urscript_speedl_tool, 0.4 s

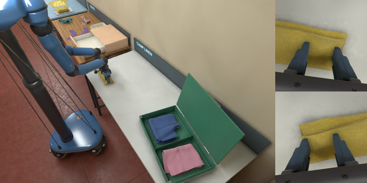R -330 1085 1257, 0 100 1, -48 -1 88, 46. L -412 1083 1409, 0 100 0, -48 0 88, 46. Base. Camera 1111, -3 70 71, 100 4 0

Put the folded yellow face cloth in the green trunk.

speedl(in_tool([0.000, 0.000, 0.010, 0.00, 0.00, 0.00]), a=5) # right
rq_move(130) # right
speedl(in_tool([-0.001, 0.000, 0.007, 0.00, 0.00, 0.00]), a=5) # left
rq_move(130) # left
set_base([0.000, 0.000, 0.000])
